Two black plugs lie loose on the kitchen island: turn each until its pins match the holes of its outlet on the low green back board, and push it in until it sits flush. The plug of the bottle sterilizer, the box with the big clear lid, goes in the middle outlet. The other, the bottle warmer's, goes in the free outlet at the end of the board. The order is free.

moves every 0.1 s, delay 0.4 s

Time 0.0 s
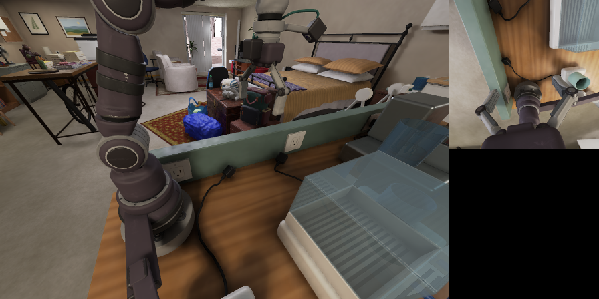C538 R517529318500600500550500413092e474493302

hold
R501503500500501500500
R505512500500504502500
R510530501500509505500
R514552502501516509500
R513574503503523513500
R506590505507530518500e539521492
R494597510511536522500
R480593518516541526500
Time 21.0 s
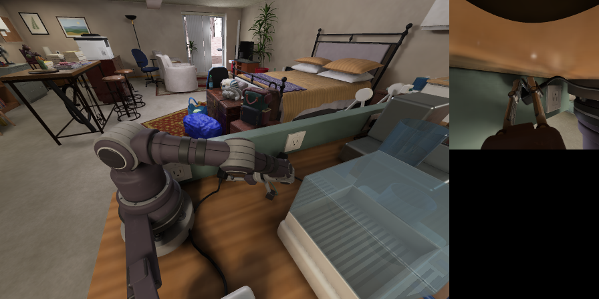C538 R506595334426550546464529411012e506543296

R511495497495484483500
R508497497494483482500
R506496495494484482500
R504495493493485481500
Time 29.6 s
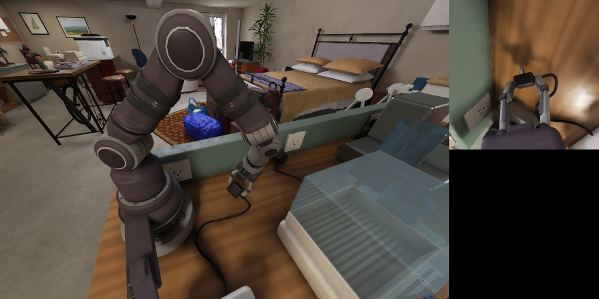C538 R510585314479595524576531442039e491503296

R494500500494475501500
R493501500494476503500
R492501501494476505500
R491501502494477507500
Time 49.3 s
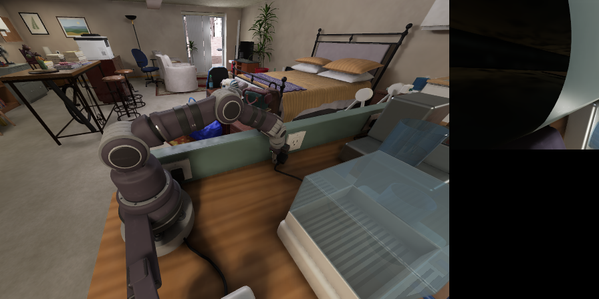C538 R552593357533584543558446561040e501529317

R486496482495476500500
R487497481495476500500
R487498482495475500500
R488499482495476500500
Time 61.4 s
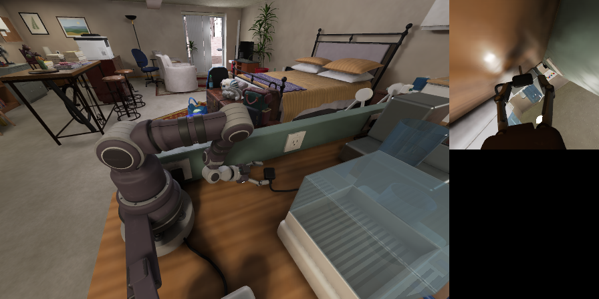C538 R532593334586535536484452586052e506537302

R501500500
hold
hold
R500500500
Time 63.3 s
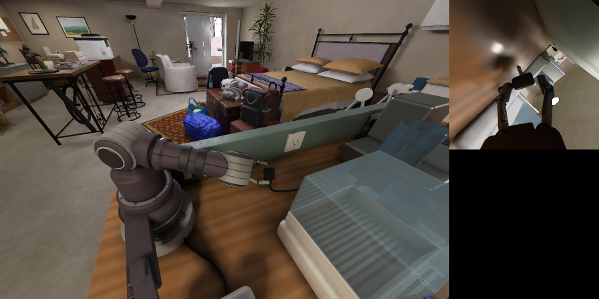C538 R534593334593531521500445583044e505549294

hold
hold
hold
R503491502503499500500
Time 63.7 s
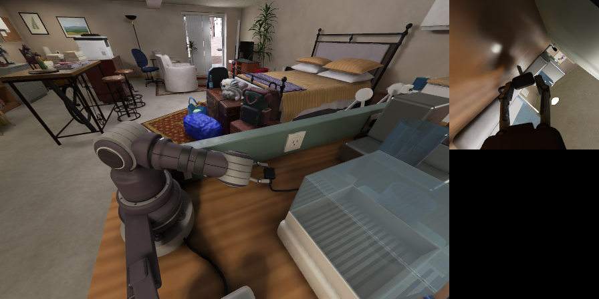C538 R534593334593531521500445583041e505549294

R507483503507498500500
R511481505510498500500
R513484506512497500500
R514489507512497500500
R514491507512497500500
R515493506512497500500
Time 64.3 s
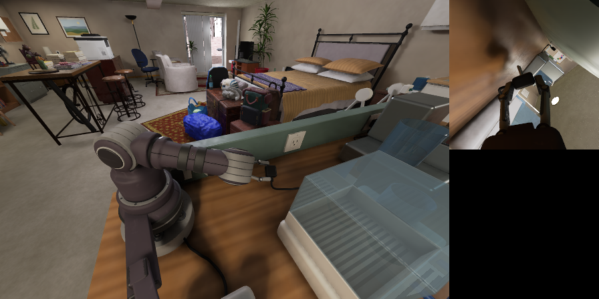C538 R536589335592529524498439579041e506545294

R515494506512497501500
R515495506513496501500
R516495507513496501500
R519496509517496501500
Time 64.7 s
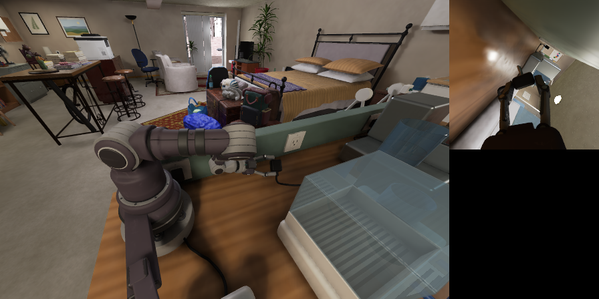C538 R540587337592526530496430571041e506535301

R524496511520495502500
R528496514523494503500
R529496515524493503500
R529497516524493504500
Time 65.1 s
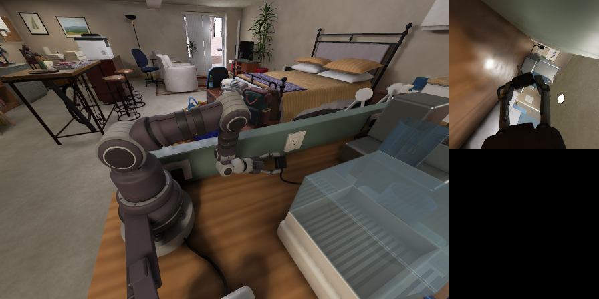C538 R546585340590521539494418558041e503529314

R529499516524493505500
R529501518524493505500
R528502518523493505500
R524503516520494505500
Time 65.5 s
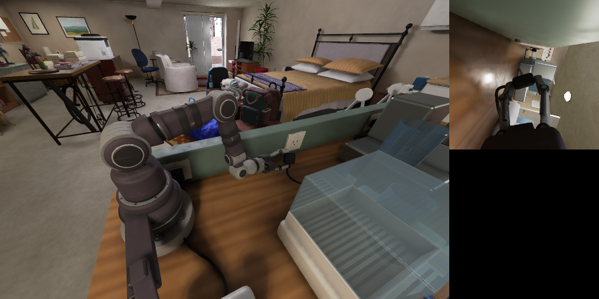C538 R554584344586514549494407537040e498532323

R519502513516496505500
R516502511513497504500
R515502510512497504500
R514503512511497503500
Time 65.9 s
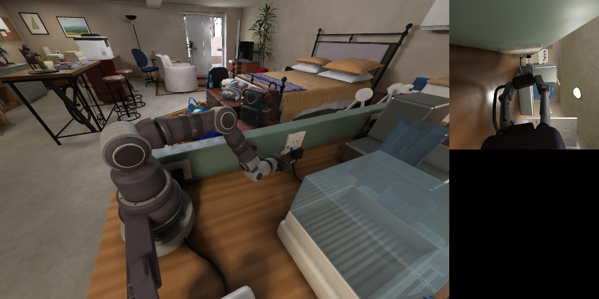C538 R564585351581504559499400509040e499542322

R512502514509498503500
R508501511506499502500
hold
hold
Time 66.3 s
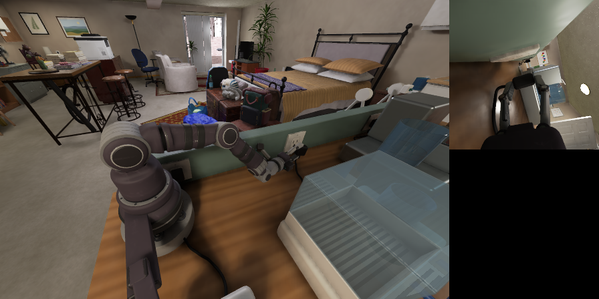C538 R568585355579500562503400497040e500549319

hold
hold
hold
R499500500500500499500
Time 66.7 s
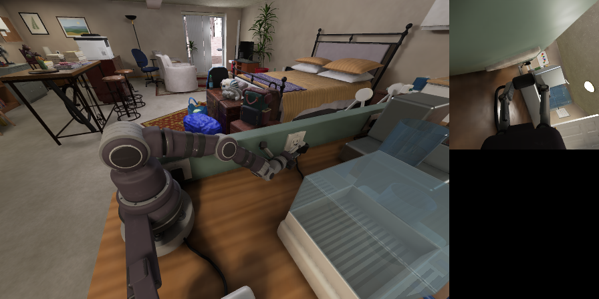C538 R570586357578499562505400491040e500554317

R496500500501500498500
R494500501
R493500501501500498500
R495500502
R497501502
R498500503
hold
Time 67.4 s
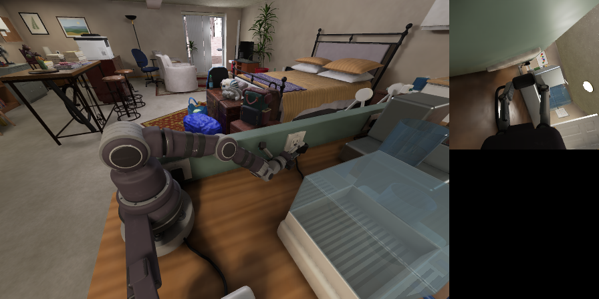C538 R568586358578497562503400491040e499553318

R499500502
R499500502
R500500502
R500500502
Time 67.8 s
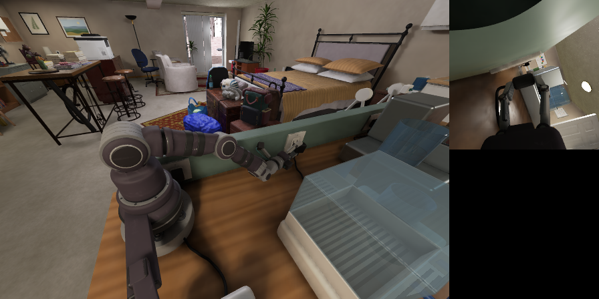C538 R567586358578496562503400490040e499553318

hold
hold
hold
R500500502
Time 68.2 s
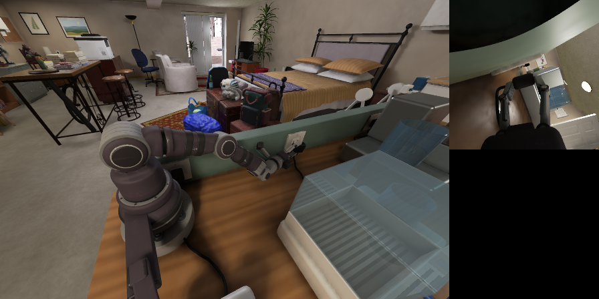C538 R567586359578496562503400490040e499553318

R500499503
hold
R502499502500500499500
R502499502
R503499502
R503499502
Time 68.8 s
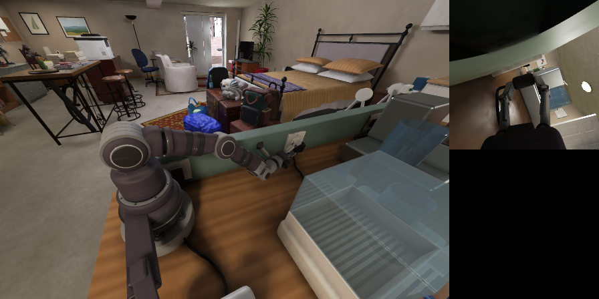C538 R567586360578496562503400490040e499553319

hold
hold
hold
hold
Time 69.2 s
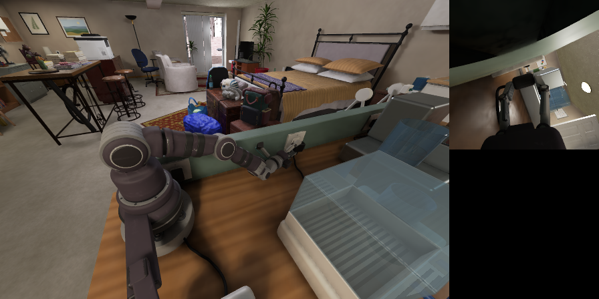C538 R567586360578496562502400491040e499555318

hold
R502498502
R503498503
R503498504
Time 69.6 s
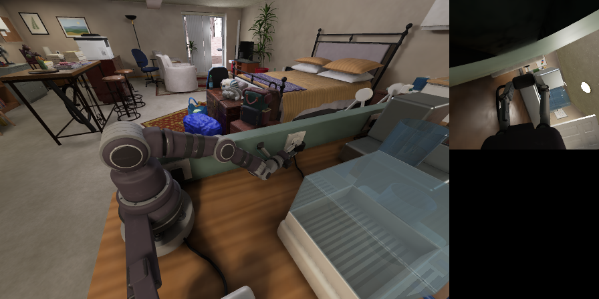C538 R568586360578495562502400491040e499555318

R502498505
R501498505501500500500
R500498505
hold
hold
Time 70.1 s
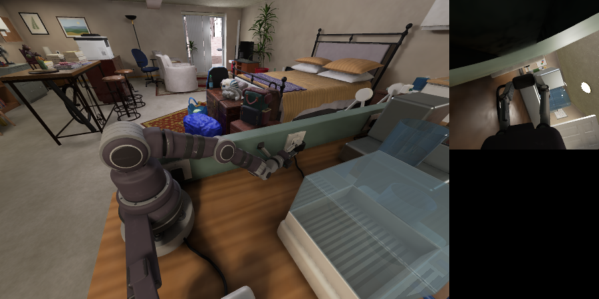C538 R568586360578496562502400491040e498556317

hold
R500497504499499499500
R500498504496498498500
R500498504493497498500
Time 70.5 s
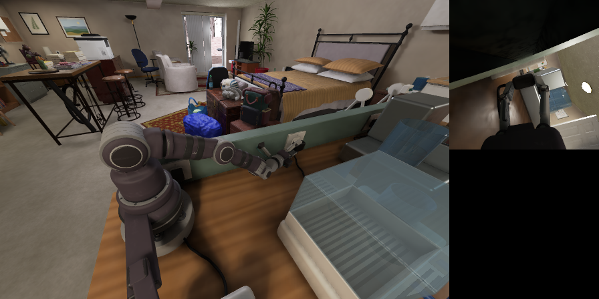C538 R568586361578496562502400491040e498557317

R500498505493496497500
R499499506494497498500
R498499507
R498500507
R497500508
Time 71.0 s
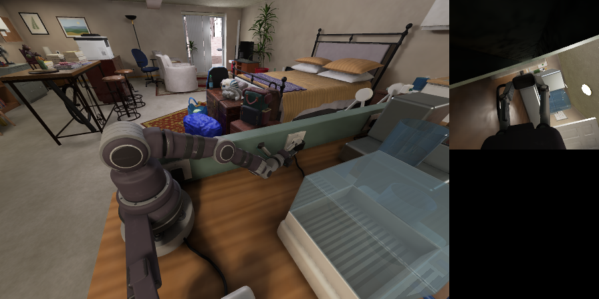C538 R568586361577498564501400495040e498555318

R497500509
R497500509
R497500509
R497500509
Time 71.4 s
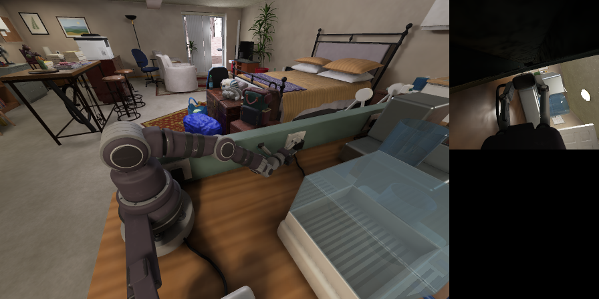C538 R568585362576499565500400499039e498555318

hold
R497500508
hold
hold
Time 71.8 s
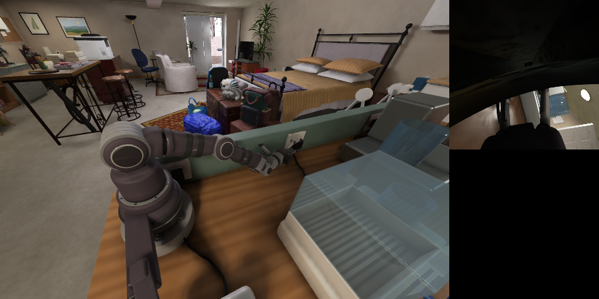C538 R568586364576499565499400499039e498555319

hold
R498500505
R499500502
R500500499
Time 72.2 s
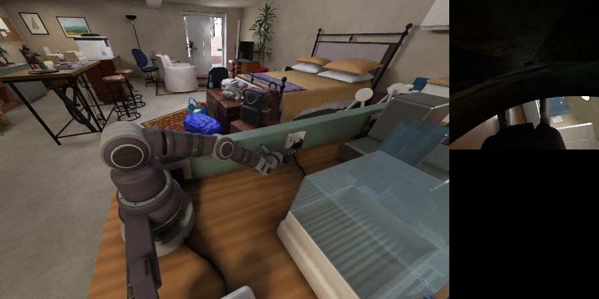C538 R568586364577499564499400499039e498555319

R501500497
hold
hold
R501500497
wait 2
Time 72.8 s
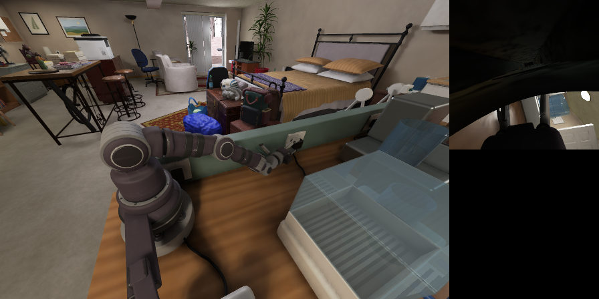C538 R568586364576499565500400499039e498555319

R500500500
hold
hold
hold
R500500500500500500515
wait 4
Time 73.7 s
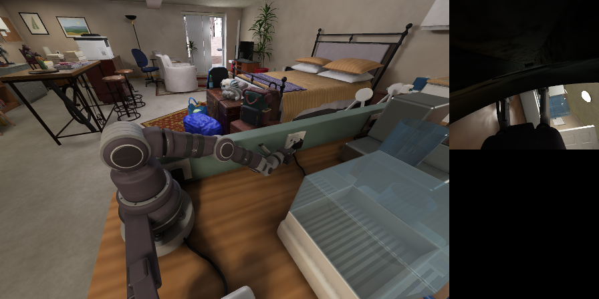C538 R568586364575499566500400500039e498555319

hold
hold
hold
R499500497
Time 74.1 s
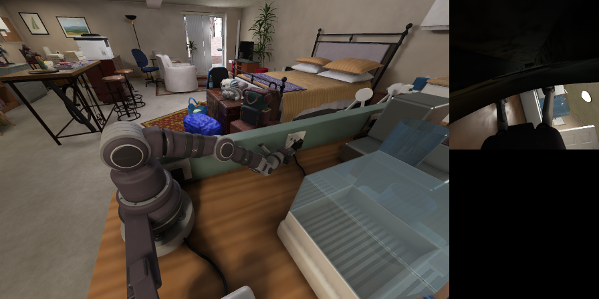C538 R568586364575500566500400500054e498555319

R496499488
R492494479
R486485471
R481474469
R477466471500500500500
R475461475
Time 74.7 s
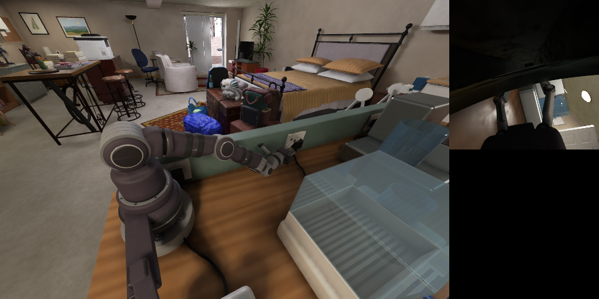C538 R567585362575500566500400500054e499552319

R473459479
R475460482
R479467486
R486476490
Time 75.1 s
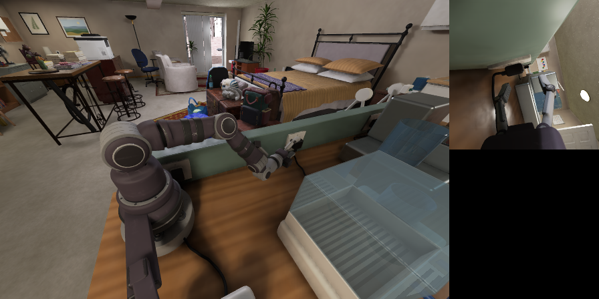C538 R560576352575500566500400500054e498538325

R492486494
hold
hold
hold
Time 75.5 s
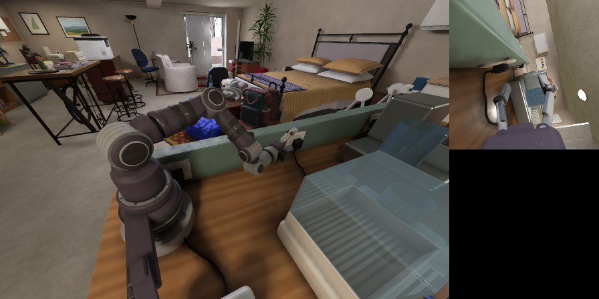C538 R553566347575500566500400500054e491531332

hold
hold
hold
hold
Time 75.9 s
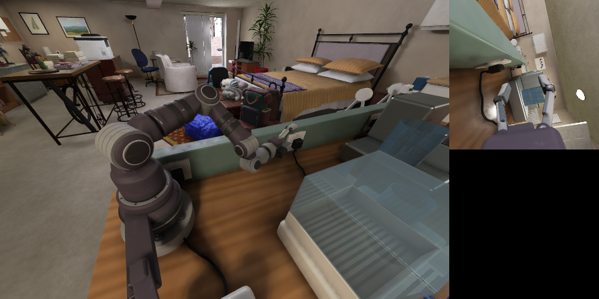C538 R552564346575500566500400500054e489531333

hold
hold
hold
hold
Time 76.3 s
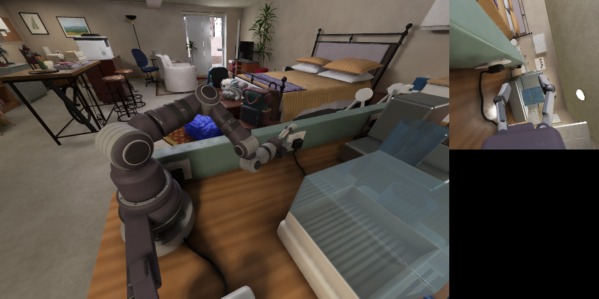C538 R552564346575500566500400500054e489531333

hold
hold
hold
hold
